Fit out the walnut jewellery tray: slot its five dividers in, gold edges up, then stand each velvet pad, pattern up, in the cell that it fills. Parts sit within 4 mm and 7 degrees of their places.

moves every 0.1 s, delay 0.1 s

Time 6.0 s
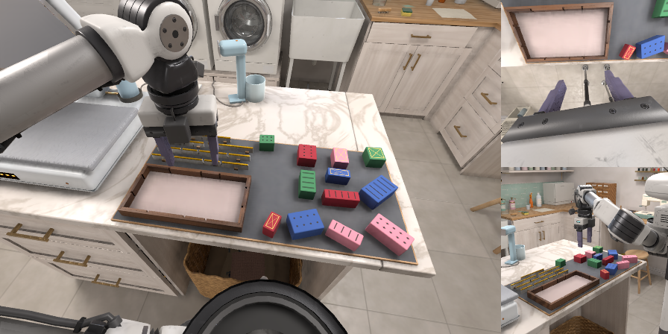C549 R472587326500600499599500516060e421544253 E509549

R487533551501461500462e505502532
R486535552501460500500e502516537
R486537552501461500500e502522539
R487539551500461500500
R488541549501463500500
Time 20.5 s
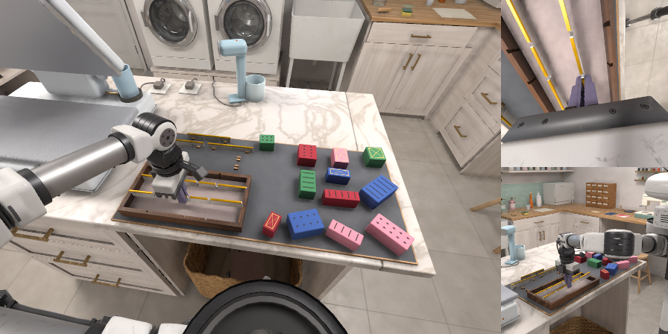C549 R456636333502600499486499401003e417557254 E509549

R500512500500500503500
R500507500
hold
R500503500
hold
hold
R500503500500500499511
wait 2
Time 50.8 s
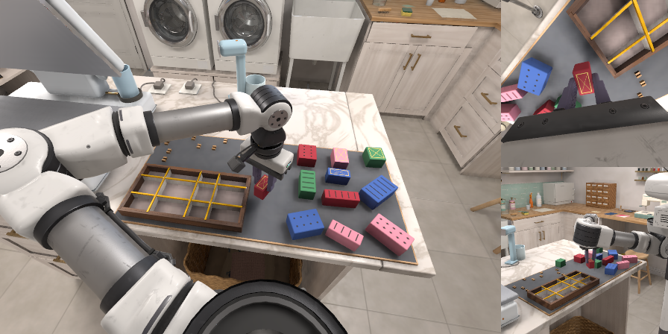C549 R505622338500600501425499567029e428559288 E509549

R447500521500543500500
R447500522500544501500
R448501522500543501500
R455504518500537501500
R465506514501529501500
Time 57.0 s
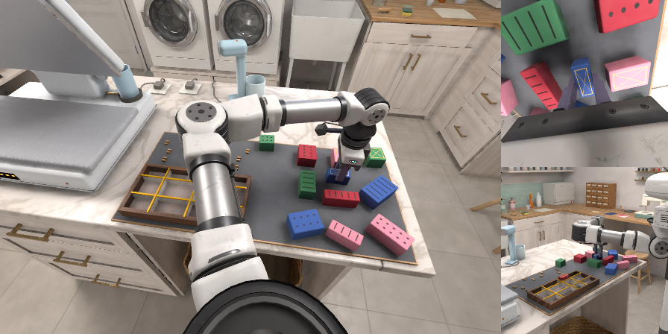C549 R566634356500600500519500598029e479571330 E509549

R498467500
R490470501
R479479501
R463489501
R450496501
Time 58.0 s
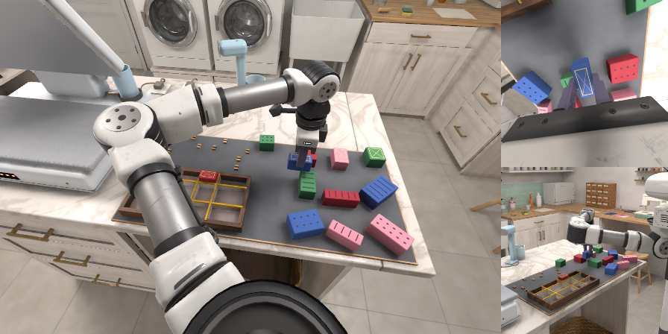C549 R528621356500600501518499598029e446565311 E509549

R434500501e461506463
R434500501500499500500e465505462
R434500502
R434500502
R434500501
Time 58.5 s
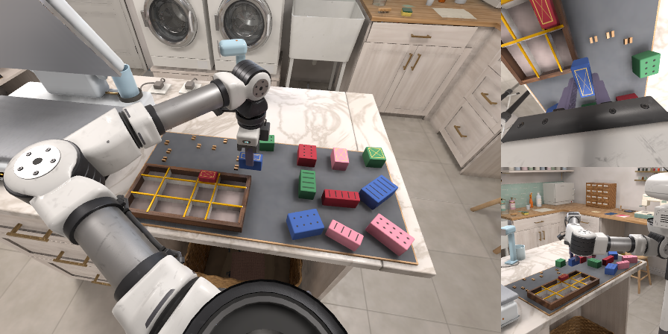C549 R494621357500600501517499599029e428568291 E509549

R435500501500499501500
R434500502
R434500502
R434500502
R435501501
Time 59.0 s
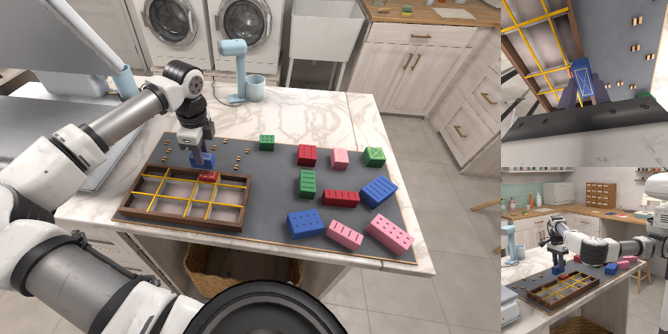C549 R460621357500600500516500599029e420569275 E509549

R436502501500499500500
R444506501
R456510501500499501500
R472510501
R485508501
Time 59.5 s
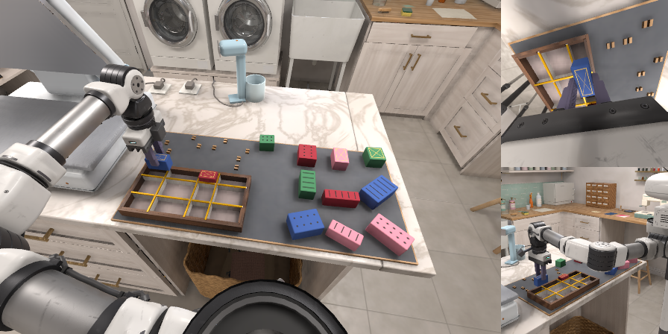C549 R432624358500600500515500599029e418571268 E509549

R494505500
R498504500
hold
hold
hold
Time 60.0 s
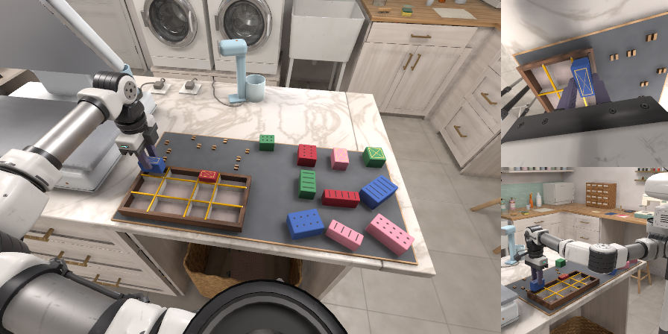C549 R430626358499600500515500599029e418572268 E509549

R500503500
R501506499
R501509499
R500511500
R500514500
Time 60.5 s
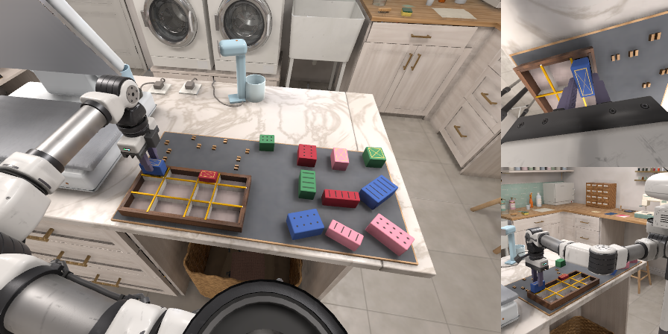C549 R430629357499600500515500599029e417574268 E509549

R500516500
R500513500
R500508500500500500510
hold
hold
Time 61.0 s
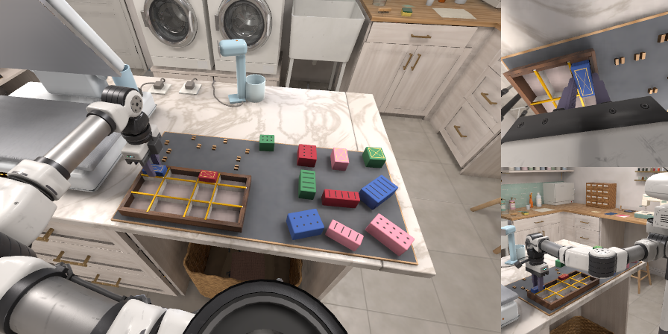C549 R430634358499600500515500599029e417576268 E509549

hold
hold
hold
R500498500
R500493500
R500487501500500500518
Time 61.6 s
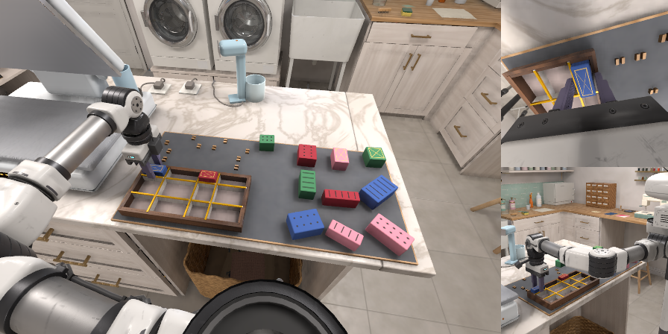C549 R430634357499600500515500599039e417576268 E509549

R504482502
R511481504
R524486509
R537494515500499500500e507499520
R550499520500498500500e511503530
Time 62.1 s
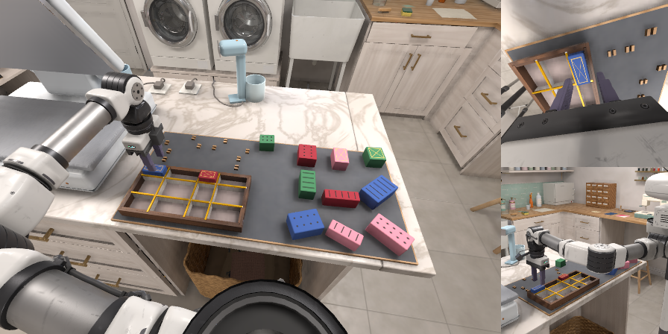C549 R436626360499600500515500599057e419572273 E509549

R557501523500498500500
R561500524500498500500
R562500524500498500500
R563500525500498499500
R562500525500498499500
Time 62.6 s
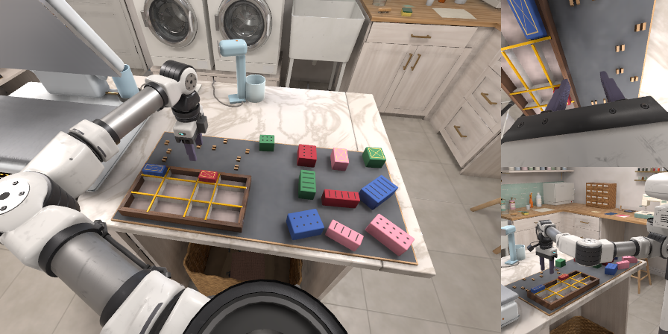C549 R466626372499600500511500599057e429572293 E509549

R562500525500498500500
R562500525500498500500
R562500524501498500500
R560500523501498500500
R553502521
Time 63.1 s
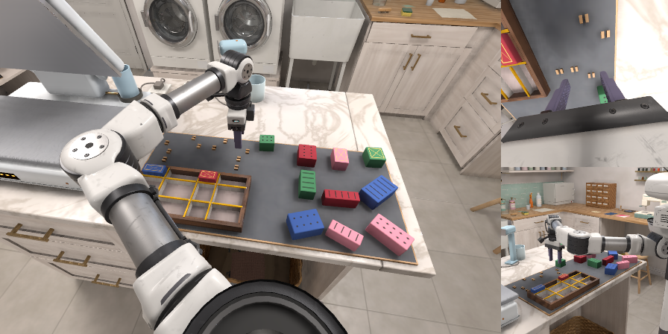C549 R498626385499600500507500600057e448571314 E509549

R542504517500499499500
R527506511
R514507506
R506505502
hold
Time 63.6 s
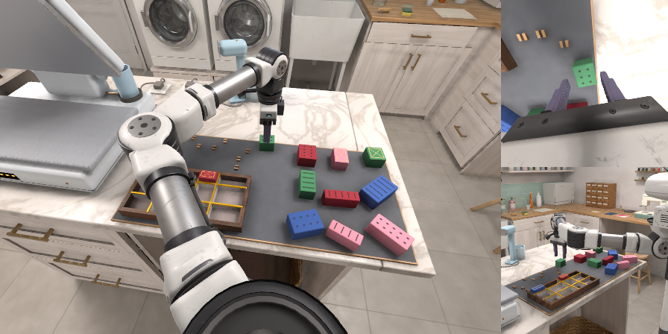C549 R514629392499600500506500600057e459572321 E509549

R500501500
hold
hold
hold
R500505500
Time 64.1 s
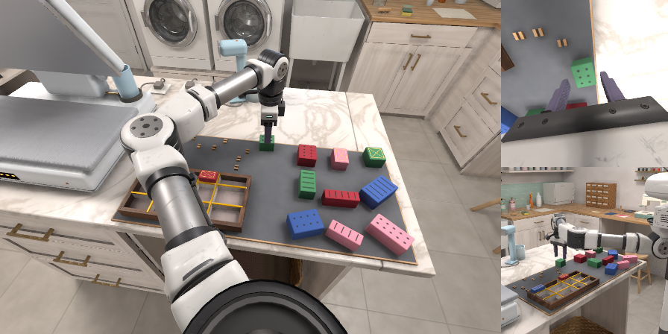C549 R514629392500600500506500600057e458573321 E509549

R499510500500501501500
R499514500
R500514501500501500474
R500511500
R500506500500500500460
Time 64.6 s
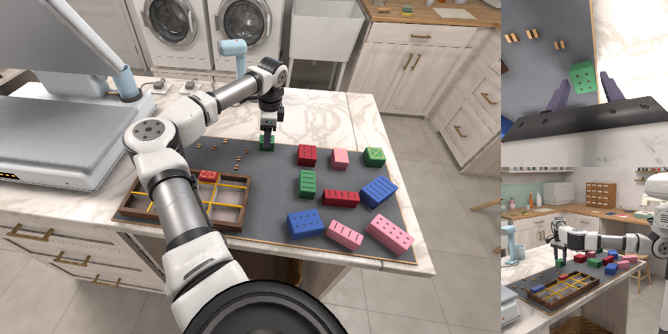C549 R514635392499600500507500600057e459575321 E509549

R500502500501500500460
R500501500501500500460
R500500500500500500460
R500499500500500500490
R500494500500500500490
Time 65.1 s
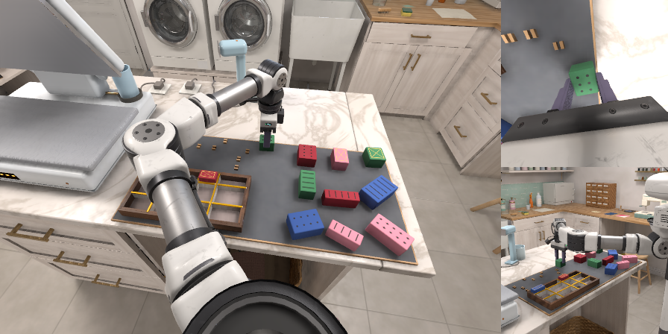C549 R514636392499600501507499600042e458576321 E509549

R499487500500500500490
R499475499
R498468497
R493469489
R485478480e480491486
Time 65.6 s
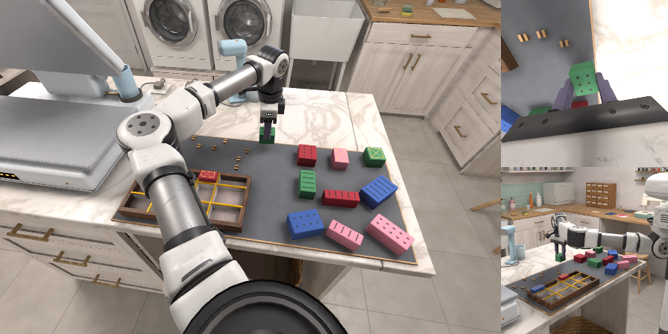C549 R513624390499600501507499600042e457569319 E509549

R476488467500501500500e467498477
R468496458499502500500
R464499451499502500500
R462501448499502500500
R462501447
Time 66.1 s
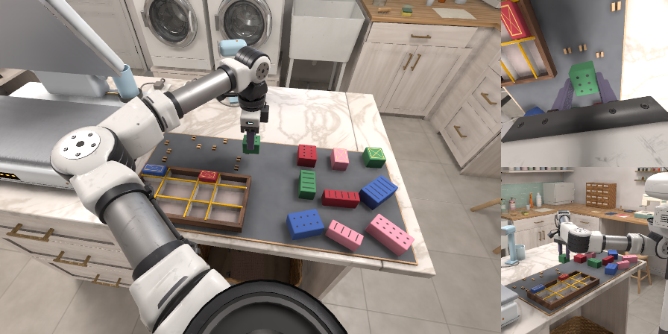C549 R497621369499600501510499600042e436569302 E509549

R462501447499502500500
R462500447
R462501446499502500500
R462502447
R463503449499502499500
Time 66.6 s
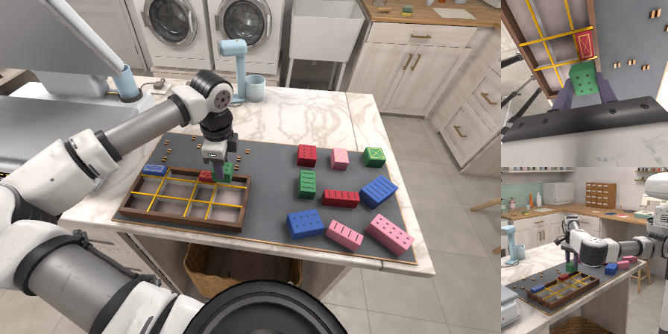C549 R478621341499600501513499599042e419570273 E509549

R468506456
R474510465499501500500
R483511477
R491509488
R497506495
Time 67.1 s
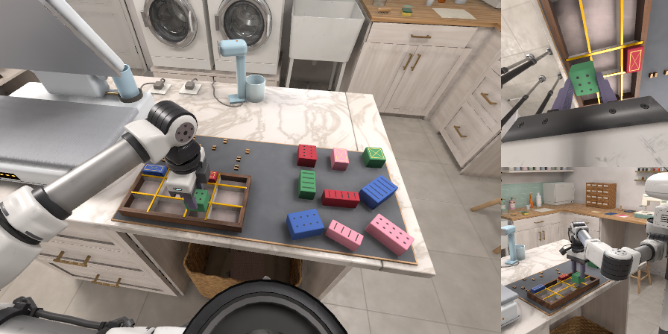C549 R467625326500600500514500599042e414574252 E509549

R499504499
hold
hold
hold
R500503500500501500500
R499506500
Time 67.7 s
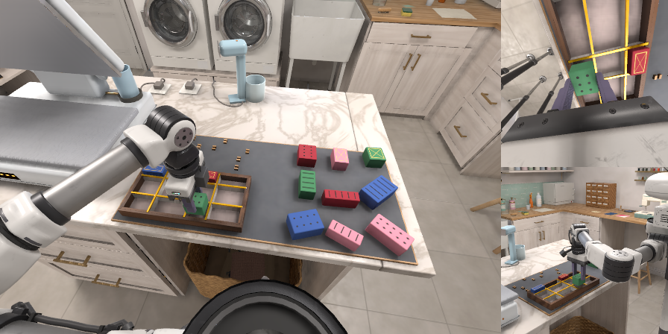C549 R466626325499600500515500599042e414574252 E509549

R499508500
R499510500
R500514500
R500517500e499512499
R500513500
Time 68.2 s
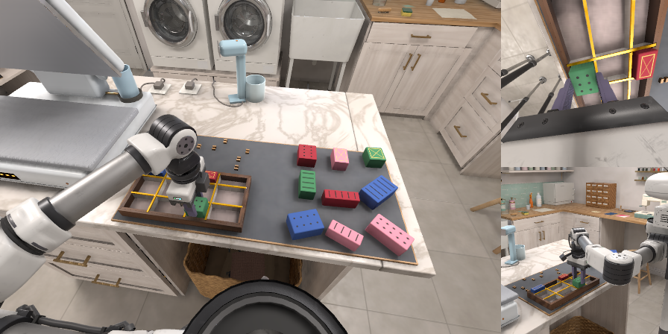C549 R466633325499600500515500599042e414578252 E509549

R500507500500500500510
hold
hold
hold
hold
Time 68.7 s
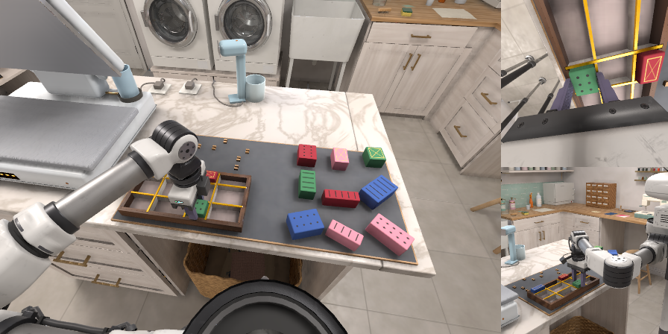C549 R466634325499600500515500599052e414579252 E509549

hold
R500499500
R500493500
R501487500500500500492
R504482499
R510481498500501500500
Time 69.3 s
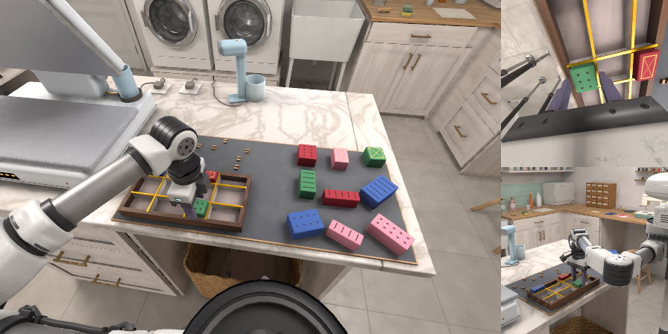C549 R467630325500600500515500599052e414576252 E509549

R524487496500504500500
R539494493500506500500
R553499491500508500500
R563500489500509500500
R567500488500509500500e516498556
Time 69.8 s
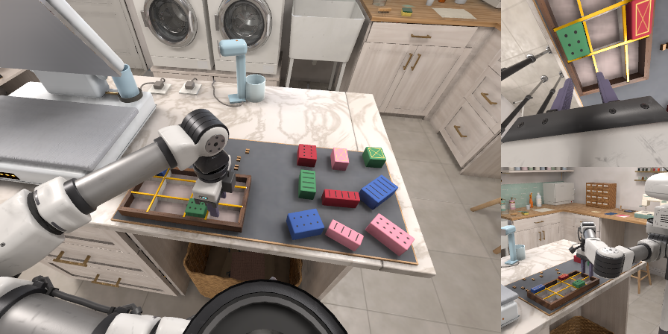C549 R488626322499600501526500597044e417573266 E509549

R568500487500509499500e524496561
R568501487500510499500e530495564
R568501487500510499500e539494566
R568500488499510499500
R568500488499510500500
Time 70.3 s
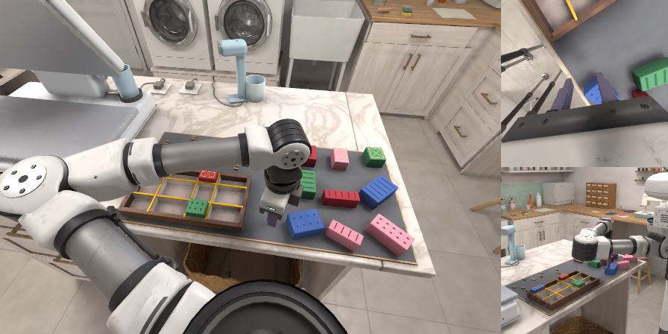C549 R523626315499600501542500591044e434570300 E509549

R567500488500510500500
R566500487500509499500
R558502489500508499500
R547504491500507499500
R531505495
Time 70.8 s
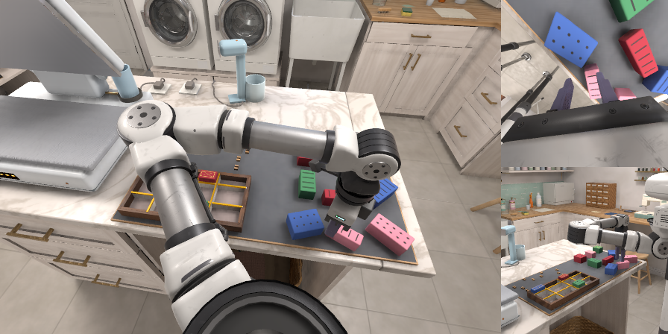C549 R554627310499600500555500583044e465566324 E509549

R517506497500502499500
R507505499
hold
hold
hold
R500506500500501500500e500507501
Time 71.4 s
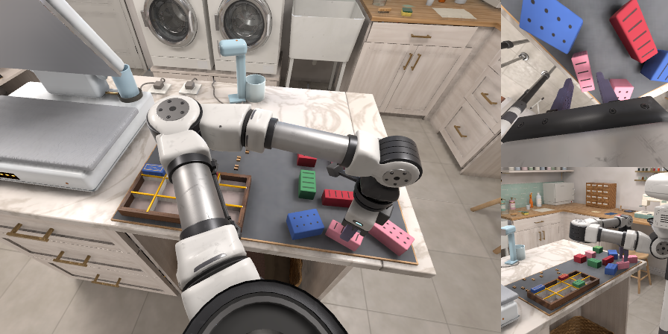C549 R558629309500600500557500582044e470567326 E509549

R501512500
R501515500
R501514501500500500474
R500510500
R500506500500500500460
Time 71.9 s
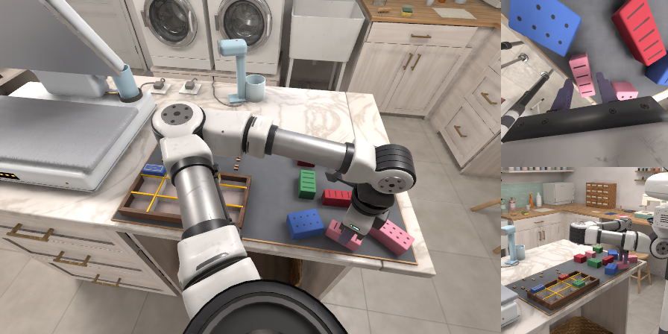C549 R559635309500600500558500582044e471571327 E509549

R500502500500500500460
R500501500500500500460
hold
R500499500
R500494500
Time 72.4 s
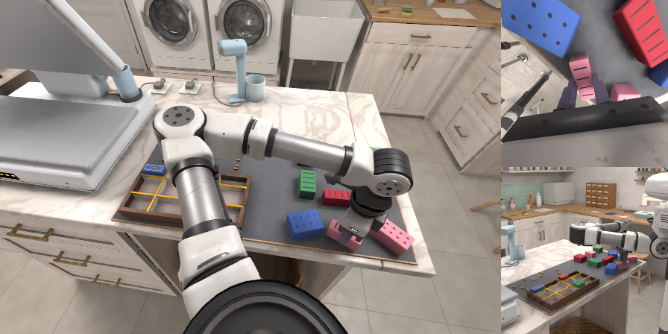C549 R559636309500600500558500582029e471571327 E509549

R500486500
R499475500
R498467501
R491469505500498500500
R482478510500496500500
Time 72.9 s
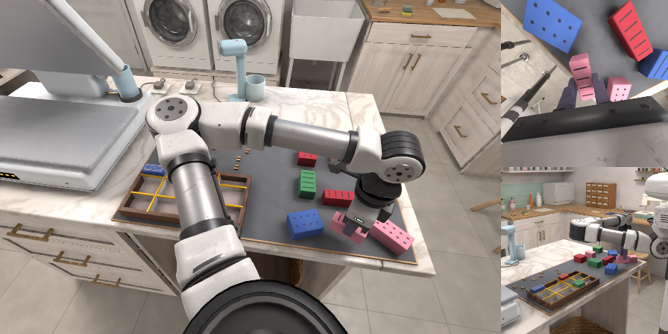C549 R557623310500600501557499582029e468565325 E509549

R468489518500494500500
R456496526500492500500
R448500530500491500500
R445500532500490500500
R443500533500489501500
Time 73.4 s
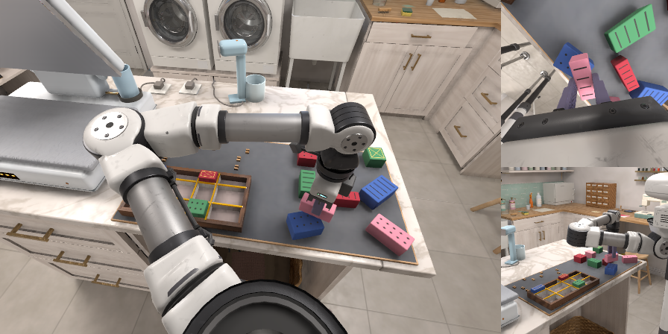C549 R535621322501600500545499589029e445567311 E509549

R442500533500489501500e461508462
R442500533501489501500e466508463
R443500533501489500500
R443500533500489501500
R445500532500490501500
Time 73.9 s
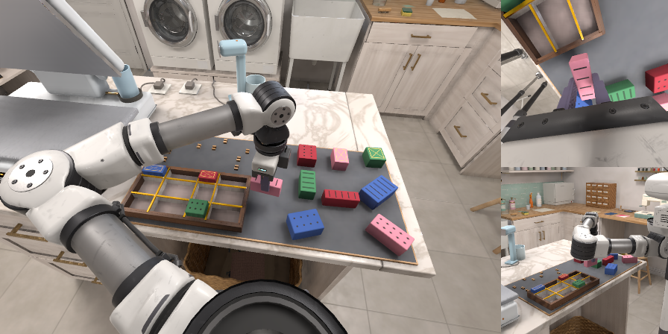C549 R505621339500600500526500597029e429570292 E509549

R452500528500491501500
R461501522501493500500
R475503514501495500500
R487505508
R495505504500499501500
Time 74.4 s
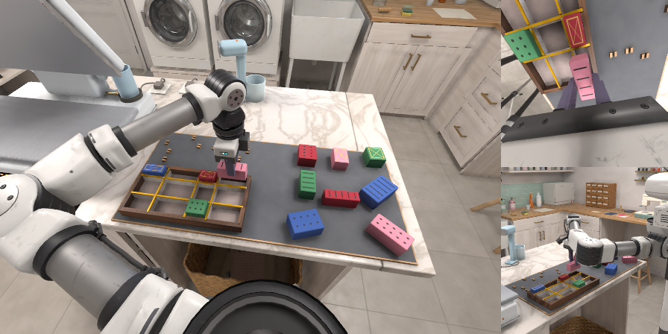C549 R488622349500600501515499599029e424572285 E509549

R499503502
R501502500
hold
hold
R500500500
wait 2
R501506500
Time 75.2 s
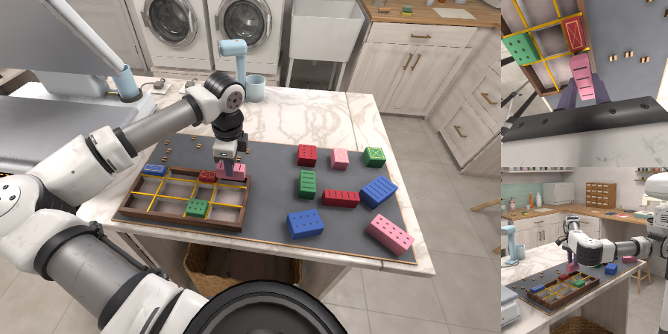C549 R488623349499600501515500599029e424572285 E509549

R501513499
R501517499
R500517500
R500517500
R500518500
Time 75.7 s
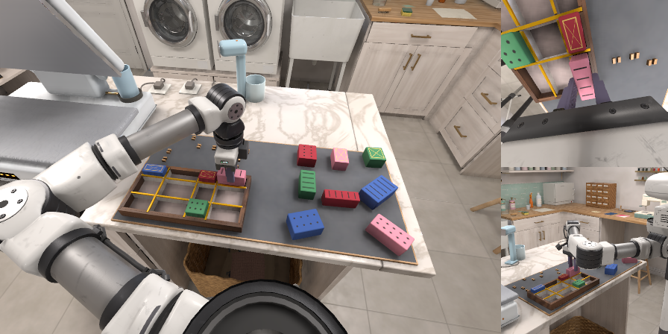C549 R488631349499600500515500599029e424576285 E509549

R500513500
R500507500500500500510
hold
hold
hold
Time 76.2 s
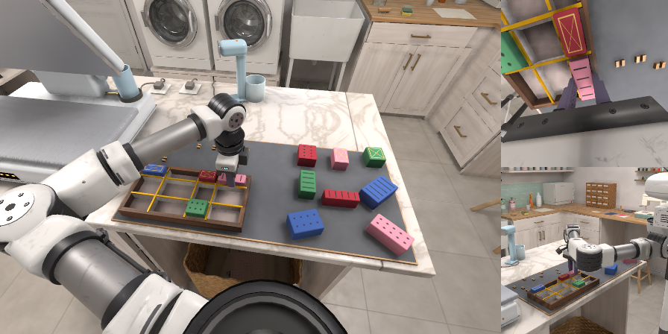C549 R488634349499600500515500599033e424577285 E509549

hold
hold
R500499500
R500494500
R501487500500500500505
R503482500
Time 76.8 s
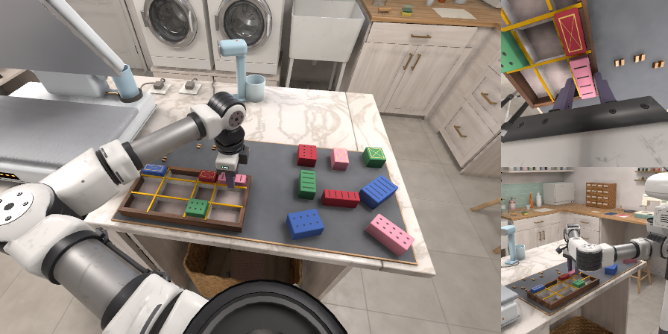C549 R488632349500600501515500599039e424576285 E509549

R508480498
R521486496
R535494494500499500500e513498521
R550500491e519501530
R560500489
